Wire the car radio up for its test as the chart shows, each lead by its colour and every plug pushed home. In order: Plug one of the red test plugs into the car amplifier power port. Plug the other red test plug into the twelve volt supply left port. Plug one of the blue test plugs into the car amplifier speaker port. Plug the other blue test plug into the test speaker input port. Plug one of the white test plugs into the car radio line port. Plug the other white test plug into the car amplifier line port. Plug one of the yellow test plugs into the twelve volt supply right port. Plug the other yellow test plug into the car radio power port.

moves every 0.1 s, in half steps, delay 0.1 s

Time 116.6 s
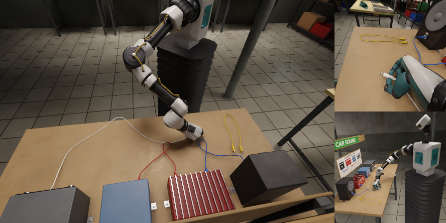C548 R544680377519589541591500459002t518531606i519553608m507544569r490541560l479540555e465590410

R504492501t500510494i504485489m500500497r500501498l500501498
R504476501t501517490i505479483m500500497r499501498l500501498
R504452489502502502500t501515491i505480484m500500497
R503430466503506507500t500509494i504482487r500501498l500501498
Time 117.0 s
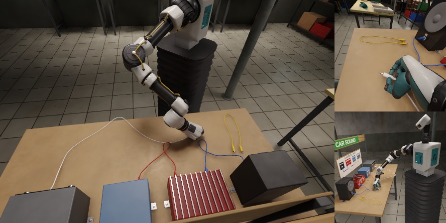C548 R544677377519589541591500459001t518533607i519553609m507544565r490541558l479541552e465587408

R504426442504512511500t500504496i503486490m500501498r500501498
R504438423507522518500t500507495i504484488
R503454419510532522500t500506495r500501499
R501466425507540524500t500504495i503486489
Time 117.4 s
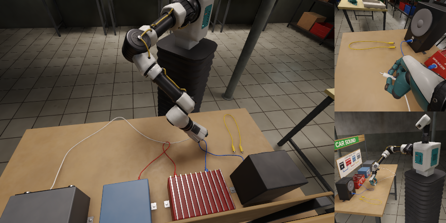C548 R544665364515589542585510449001t518533607i519553609m507545562r490542556l478542551e471569398

R502474433503546523500
R502480441500550520500t500507495i504484488
R501484447495554515500t500509494i504482486
R501486455492554511500t501512492i505480484
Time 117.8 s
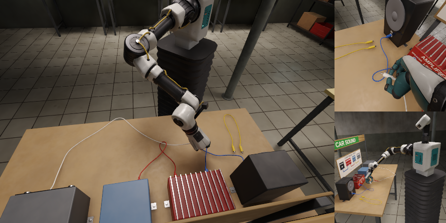C548 R544660350515590540561523424002t518533607i519553609m507545562r490543555l478542551e471573399

R500488461489554504500t501514491i505479482
R503490466486554497500t501516489i506477480
R502492470481554492500
R501492474479554485500
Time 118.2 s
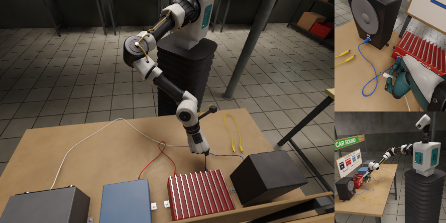C548 R545658340526593525528517405001t518533607i519553609m507545562r490543555l478542551e469576401

R500494482479550481500
R500498488480542479500
R501500494485530483500
R502498498492514490500
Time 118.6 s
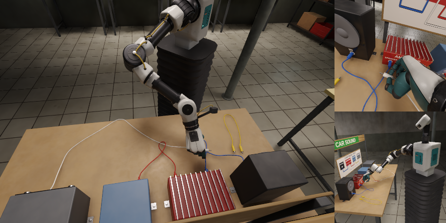C548 R545658335542591500496502400001t518533607i519554609m507545562r490543555l478542551e466587408

Rt501513490i505479481
R500498502t500509493i504482485m500500499r499501499
Rt500504496i504485489m500501499l500501499
Rt499502496i503486489
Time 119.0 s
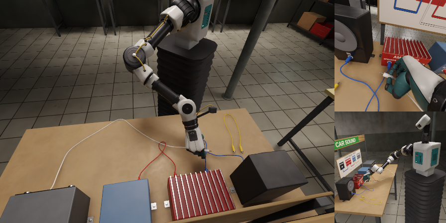C548 R545658335544590497493500400001t518533607i519554609m507545562r490543555l478542551e466590410

hold
Rm500500501r500500501l500500501 B501500499
B507500489
B519501472
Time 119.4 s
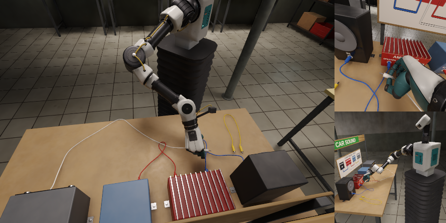C548 R545658335544590497493500400003t517532606i519553608m507546562r490543555l478543550e466590410

B530501455
B535501447
B536501447
B529501457
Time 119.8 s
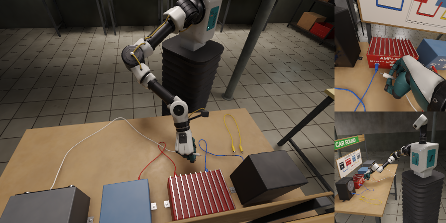C548 R533658328543590491479500402003t517532606i519553608m507546562r490543556l477543551e464591413

B517500474
hold
hold
hold
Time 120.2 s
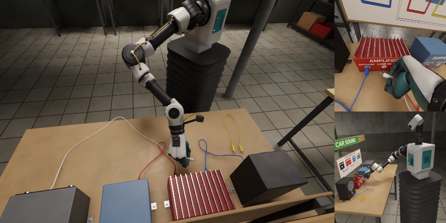C548 R527659325543590488473500404003t517532606i519553608m507546562r490543556l477543551e463589415

R504494504
hold
hold
hold
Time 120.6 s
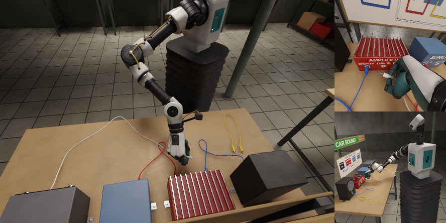C548 R527658326543590488473500404003t517532606i519553608m507546562r490543556l477543551e463590415

hold
hold
hold
R502500504500516500500
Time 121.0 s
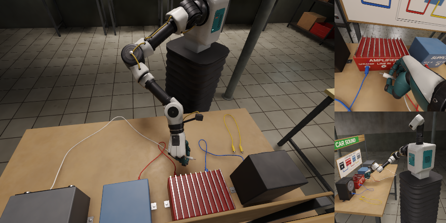C548 R527658326543590488473500404003t517532606i519553608m507546562r490543556l477543551e463591415

R504504506500536500500
R506512506500552500500t500505497i503486490l501499500
R506518508500560502500
R506524508500566502500t501508495i504484488
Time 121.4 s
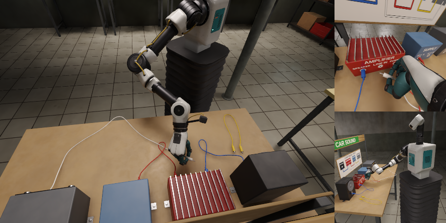C548 R527660326538590477448500414003t517532607i519553608m507546562r490543556l478542551e468603420

R508526508500568502500t501509494i504482486
R508528506500568502500t501511493i505480484
R508530502500566502500t501513491i505479481
R508528498500564500500t502516490i506477479
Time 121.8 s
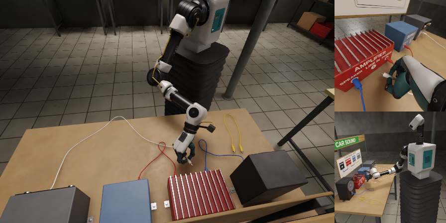C548 R527666327523590463415500448002t518533607i519553609m507546562r490543556l478542551e490625426

R510524494500556500500
R510518486500540502500
R508514478500522502500t501514491i505478481
R504506482500510500500t501509494i505482485m500500499r500501499l500501499
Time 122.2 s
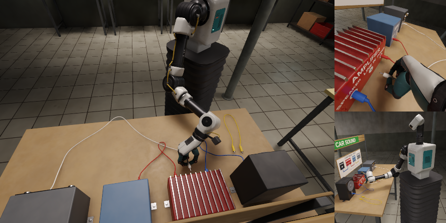C548 R528671324509590457402500479002t518533607i519553609m507546562r490543556l478542551e512630423

R502502492t500504496i503485488
R500498500500502500500t500502497i503486490
hold
Rt500503497m500500501r500499500l501499501
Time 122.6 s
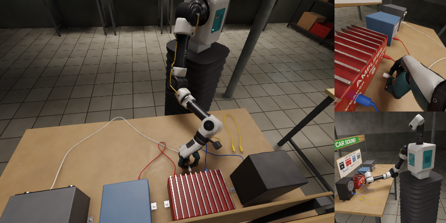C548 R529672322508590457401500483002t518532607i519553609m507546561r490544555l478543550e516630420

hold
hold
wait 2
R498494502
hold
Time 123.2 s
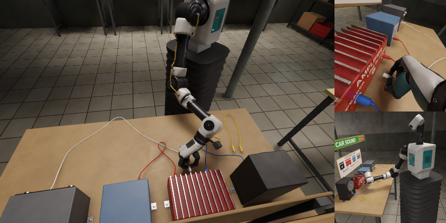C548 R529672322508590457401500483003t518532607i519553609m507546562r490543555l478542551e516630420

hold
hold
R504498492
R508498484500502500500
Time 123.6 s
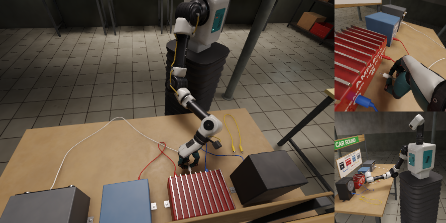C548 R528672322507590457401500483003t518532607i519553609m507546562r490543555l478542551e516630420

R508498482
R504496486
R502496490
R502496492
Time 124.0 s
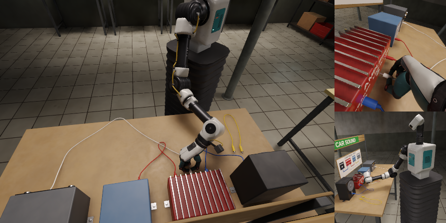C548 R529672318507590457401500484003t518532607i519553609m507546562r490543555l478542551e519628418

R502496494
R502496494
R500494494
R500490494t501505496i503486489
